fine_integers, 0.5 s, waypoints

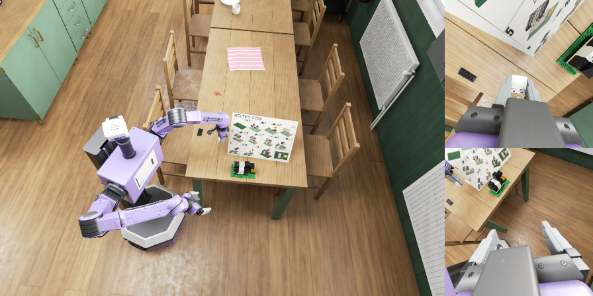R 505 -71 1091, 31 57 -76, 88 -48 0, 94. L 387 449 891, 0 1 -100, 70 -72 -1, 30. Base. Camera 772 -557 2431, -19 51 -84, 91 40 4
50510,-7063,109122,-22866,-13565,-8366,9400,38700,44880,89113,-29055,-11776,-1,3029,0,0,0

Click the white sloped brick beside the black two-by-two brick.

50558,-7049,109125,-22862,-13566,-8367,9400,59578,39252,90950,-30719,-6566,-57,2038,6,-2,3
